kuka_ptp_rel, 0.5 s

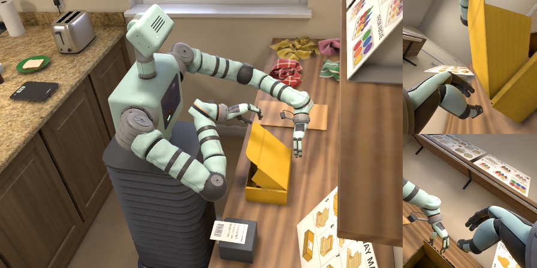R joints 61 28 -63 141 40 -129 127, 386 23 275, 56 29 -78, 78 11 61, 30, tips 13 18 104, 18 61 105, 3 61 105. L joints 56 36 -51 66 133 -65 -59, 546 71 84, 9 -34 -94, -1 94 -34, 30, tips 13 -18 105, 18 -60 106, 3 -60 105. Torso joints 315. Base. Camera 590 -1094 1162, -27 72 -64, 96 26 -11

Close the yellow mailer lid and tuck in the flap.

R: PTP_REL {A1 -2.45, A2 -3.03, A3 -2.49, A4 -0.64, A5 -5.74, A6 -5.04, A7 3.92}
L: PTP_REL {A1 0.01, A2 0.04, A3 -0.03, A4 0.17, A5 -0.07, A6 0.10, A7 0.11}
L: GRIP(29.6)
L: SET_index({index_x 0.0, index_y 1.0, index_z 0.0})
